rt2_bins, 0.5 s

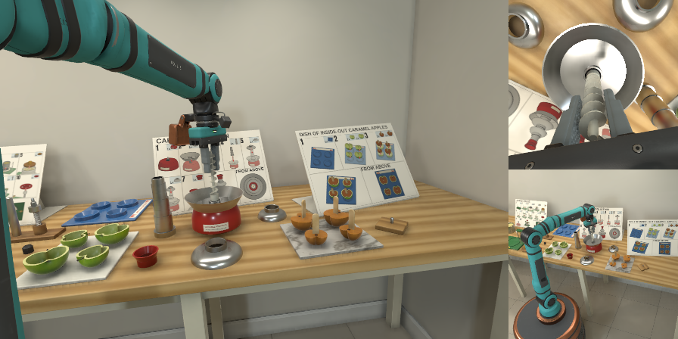R 652 117 184, 0 0 -100, -99 11 0, 27. Base. Camera 34 -339 337, 87 44 -21, 44 -89 -6

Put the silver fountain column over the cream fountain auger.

0 129 128 139 128 128 128 152 128 128 128
